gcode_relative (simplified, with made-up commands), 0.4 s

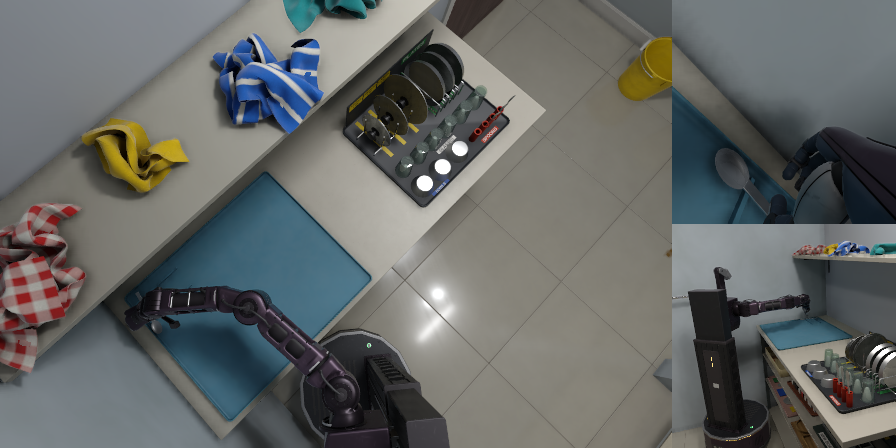R 647 -399 45, 17 -18 -97, 86 51 5, 8, tips 14 25 90, 14 55 92, 6 36 62, -9 33 55, -18 33 50. Base. Camera 66 -366 1290, -2 -21 -98, -100 10 0

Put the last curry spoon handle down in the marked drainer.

G91 G1 X1.0 Y1.6 Z-29.1 A0.1 B0.3 C0.2 S8.5
